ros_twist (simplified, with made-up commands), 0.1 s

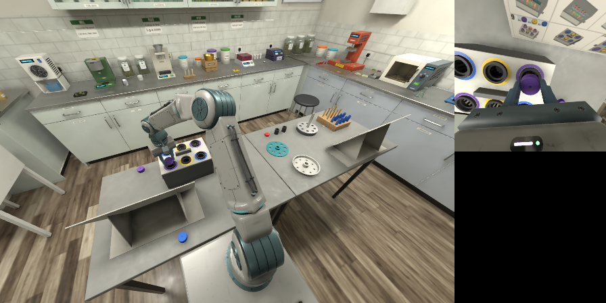R 604 170 1036, 0 -1 -100, -25 97 -1, 40. Base. Camera -3 116 1623, 64 -30 -71, -42 -91 0

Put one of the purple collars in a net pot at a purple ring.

twist: {linear: {x: 0.001, y: 0.001, z: -0.021}, angular: {x: 0.00, y: 0.00, z: 0.00}}
gripper: {position: 0.034}
cmd_vel: {linear: {x: 0.000, y: 0.000}, angular: {z: 0.00}}
